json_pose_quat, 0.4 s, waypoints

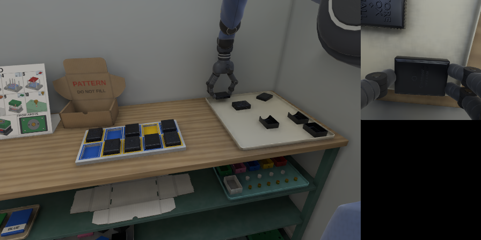R -116 -1063 53, 0 0 -100, 100 0 0, 72, tips 0 -47 176, 15 47 178, -15 47 178. Base. Camera 337 -80 498, -20 -85 -49, -97 24 -2
{"arm": {"position": [-0.116, -1.063, 0.053], "rotation": [0.000, 0.706, 0.708, -0.001], "gripper": 0.072, "thumb": [0.000, -0.047, 0.176], "index": [0.015, 0.047, 0.178], "middle": [-0.015, 0.047, 0.178]}, "base": [0.000, 0.000, 0.000]}

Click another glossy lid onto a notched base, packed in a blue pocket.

{"arm": {"position": [-0.134, -0.997, 0.082], "rotation": [-0.002, 0.558, 0.830, 0.001], "gripper": 0.057, "thumb": [0.000, -0.020, 0.170], "index": [0.015, 0.025, 0.174], "middle": [-0.015, 0.025, 0.174]}}
